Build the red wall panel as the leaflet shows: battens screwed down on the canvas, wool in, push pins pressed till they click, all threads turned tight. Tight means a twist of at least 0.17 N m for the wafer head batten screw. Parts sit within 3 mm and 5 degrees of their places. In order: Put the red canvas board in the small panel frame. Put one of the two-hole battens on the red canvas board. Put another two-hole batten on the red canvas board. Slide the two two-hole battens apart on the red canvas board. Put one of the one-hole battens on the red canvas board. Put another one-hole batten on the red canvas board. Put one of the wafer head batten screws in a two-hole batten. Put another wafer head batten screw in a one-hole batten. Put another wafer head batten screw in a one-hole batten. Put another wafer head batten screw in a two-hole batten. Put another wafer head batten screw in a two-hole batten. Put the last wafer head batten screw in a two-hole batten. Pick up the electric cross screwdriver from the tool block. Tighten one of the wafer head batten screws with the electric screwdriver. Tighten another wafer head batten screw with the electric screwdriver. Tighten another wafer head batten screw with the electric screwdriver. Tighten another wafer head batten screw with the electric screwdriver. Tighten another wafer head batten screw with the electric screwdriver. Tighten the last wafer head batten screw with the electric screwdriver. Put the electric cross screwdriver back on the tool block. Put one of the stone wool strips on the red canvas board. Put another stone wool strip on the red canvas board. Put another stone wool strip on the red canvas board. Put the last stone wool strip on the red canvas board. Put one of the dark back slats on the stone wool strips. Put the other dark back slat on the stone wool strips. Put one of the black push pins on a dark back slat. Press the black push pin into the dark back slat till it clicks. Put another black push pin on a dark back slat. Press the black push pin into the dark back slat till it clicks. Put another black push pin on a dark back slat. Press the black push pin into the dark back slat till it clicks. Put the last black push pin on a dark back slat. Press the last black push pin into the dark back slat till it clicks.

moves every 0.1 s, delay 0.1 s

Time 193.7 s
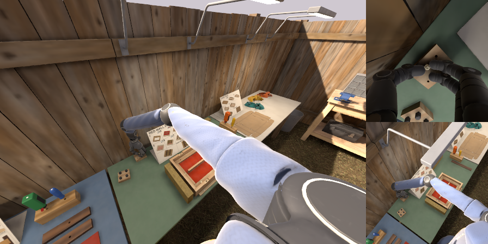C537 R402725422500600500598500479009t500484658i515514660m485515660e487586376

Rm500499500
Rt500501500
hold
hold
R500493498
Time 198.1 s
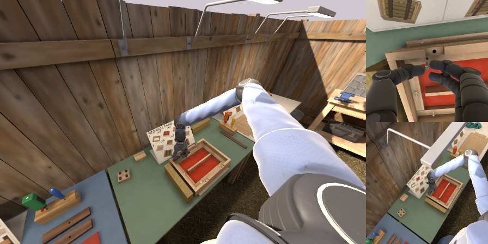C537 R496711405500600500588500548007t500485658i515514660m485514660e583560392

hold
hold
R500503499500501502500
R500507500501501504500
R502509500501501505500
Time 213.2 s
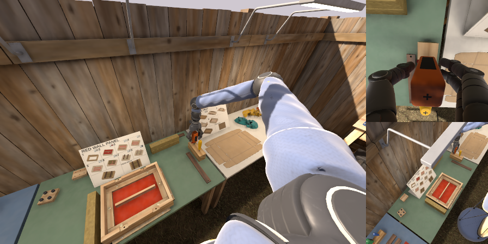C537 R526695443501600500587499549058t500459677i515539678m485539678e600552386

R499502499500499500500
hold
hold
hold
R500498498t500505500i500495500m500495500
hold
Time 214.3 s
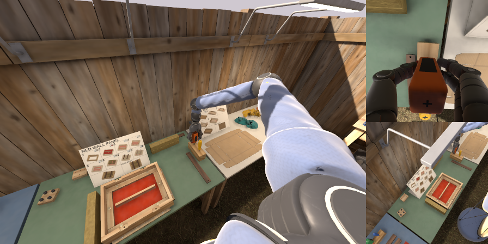C537 R526696443501600500587500549040t500469677i515532678m485531678e599552386

Rt500500499i500496500m500501500
Rt500510496i500493498m500493498
Rt500521493i500486496m500485496
Rt500529488i500479493m500478493
Rt500527489
Rt500527489i500479493m500478493
Ri500478493
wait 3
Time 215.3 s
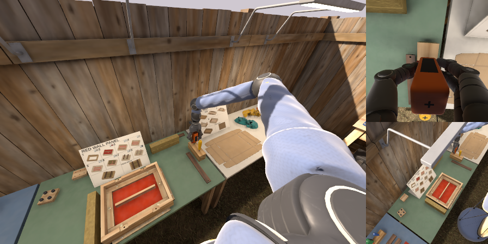C537 R526696443501600500587499549036t500472676i515530678m485530678e599552386

hold
R499497499
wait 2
R500496498
hold
R500495498
R499488499
R499479499
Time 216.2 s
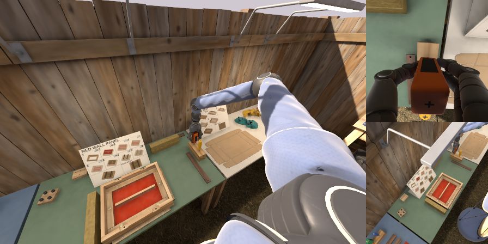C537 R526695443501600500587500549036t500472676i515530678m485530678e600552386

R499470499
R499464498e502483498
R499461498
R497461497
R486465489
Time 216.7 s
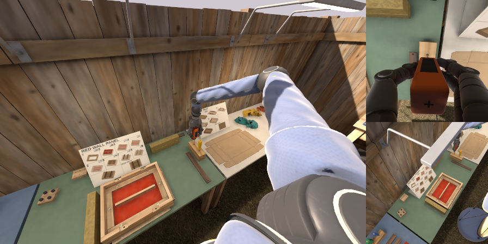C537 R526677443501600500587499549036t500472676i515530678m485530678e604542384

R472471479
R457482469
R447491463e471499511
R443497459e467499512
R444498459e464501512
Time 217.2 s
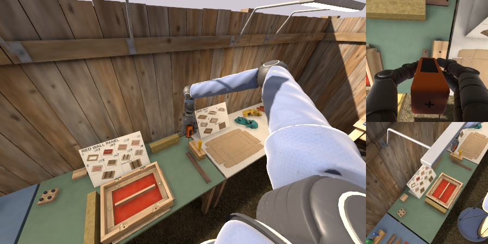C537 R504670427501600500587499549036t500472676i515530678m485530678e594539387

R444498458e464501511
R445498458e461504511
R445498458e458504510
R445497460e456504509
R445498459500500501500e454504507
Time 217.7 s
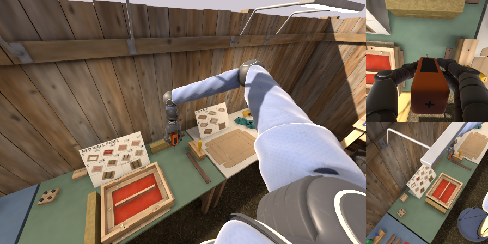C537 R475670406501600500587499549036t500472676i515530678m485530678e572540393

R443497459e453504506
R445498459e450504504
R445497459t500526490e447503502
R445498460e449506501
R449499463e452507499
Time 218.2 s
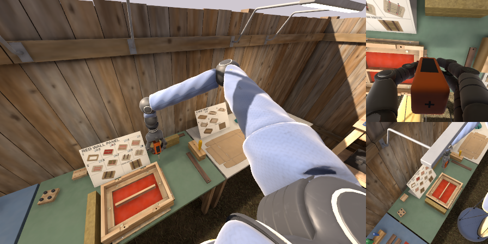C537 R449670387501600500587499549036t500472676i515530678m485530678e544540394

R459508469e459511498
R470517476e468517498
R484520487e481518499
R494519494e492517500
R499513498e497511500
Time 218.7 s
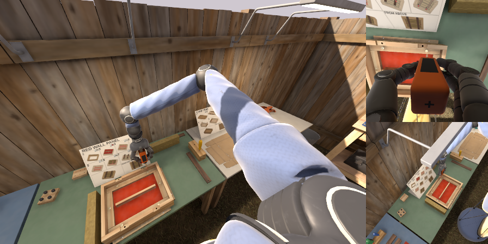C537 R434677376501600500587499549036t500472676i515530678m485530678e530547394

R500508498e501508501
R500501499e500504500
Re500501500
hold
R499497499
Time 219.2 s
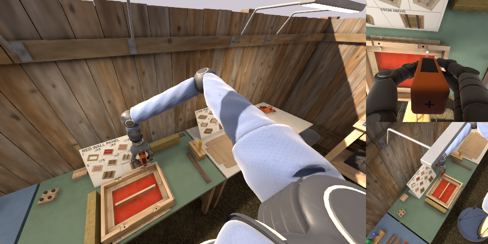C537 R433681375500600500587500549036t500472676i515530678m485530678e529549393

hold
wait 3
R500498498
hold
hold
R499498499
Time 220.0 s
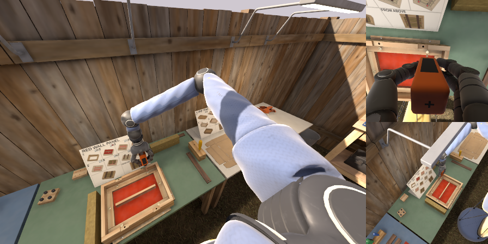C537 R433682375500600500587500549036t500472676i515530678m485530678e529549394

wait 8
R500499499
R500501500
R499503501
R499503502
R499503501
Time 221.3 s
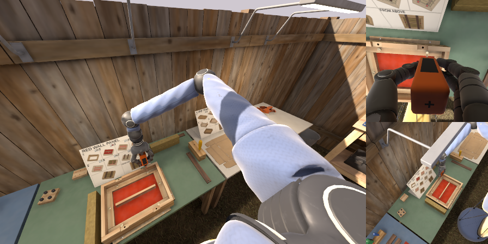C537 R433684377500600500587500549036t500472676i515530678m485530678e529550394

R500502500
R500502499
R500502498
R500502498t500525491i500477492m500477493
R500502499
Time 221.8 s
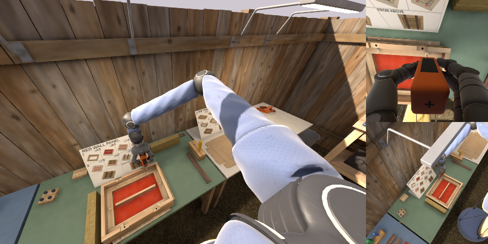C537 R433686377500600500587500549036t500472676i515530678m485530678e528552394

R500502499
R500503498
R500504498
hold
R500505499
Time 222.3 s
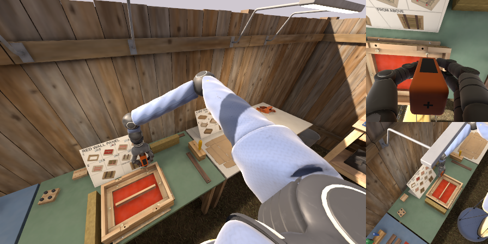C537 R433686377500600500587500549036t500472676i515530677m485530677e528552394

hold
hold
hold
R501505499
hold
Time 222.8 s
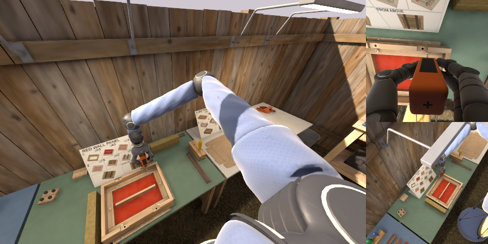C537 R433687377500600500587500549035t500471676i515529677m485529677e528552394

R501505498
hold
hold
R500505499
hold
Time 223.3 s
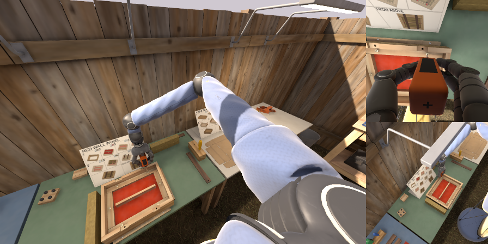C537 R433687377500600500587500549036t500471676i515529677m485529677e528553394

R501505498
R501505498
hold
hold
R500505499
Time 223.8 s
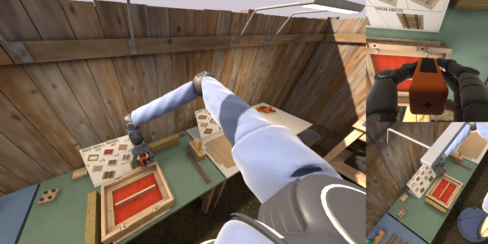C537 R433688377500600500587500549036t500471676i515529677m485529677e528553394

hold
hold
R501504498
R501504498
R501504498
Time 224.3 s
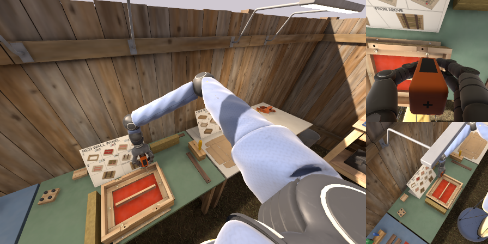C537 R433688377500600500587500549036t500471676i515529677m485529677e528554394

R501504499
R500504499
hold
hold
R501504498500501500500
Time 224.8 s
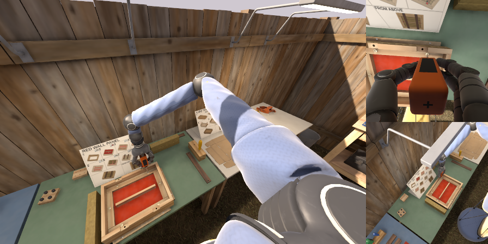C537 R433688377500600500587500550036t500471676i515529677m485530677e528554394

hold
hold
hold
hold
hold
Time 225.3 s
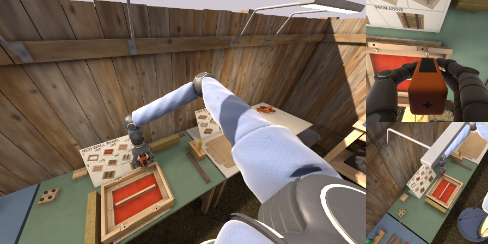C537 R433688377500600500586500551035t500471676i515529677m485530677e528554394

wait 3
R500504499500500500500
R500503499500498500500
R500502499500497500500
R500501499500497500500
R500498498
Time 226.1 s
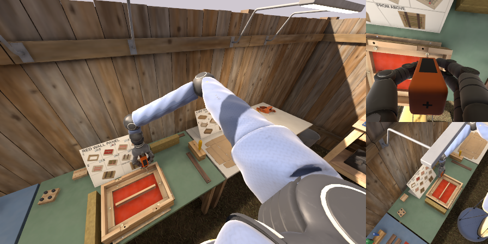C537 R433688377500600500584501555035t500471676i515529677m485529677e528553394

R500493498
R499486498501500500500
R496480497
R484482488
R470486480500501499500
